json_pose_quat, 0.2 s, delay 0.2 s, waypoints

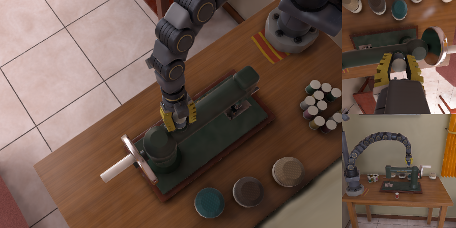R 524 -83 264, 17 26 -95, 84 -55 1, 25. Camera 693 37 941, -24 -20 -95, -56 83 -4
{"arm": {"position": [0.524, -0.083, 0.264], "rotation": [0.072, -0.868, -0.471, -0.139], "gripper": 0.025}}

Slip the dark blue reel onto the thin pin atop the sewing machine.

{"arm": {"position": [0.523, -0.084, 0.253], "rotation": [0.071, -0.870, -0.469, -0.138], "gripper": 0.020}}
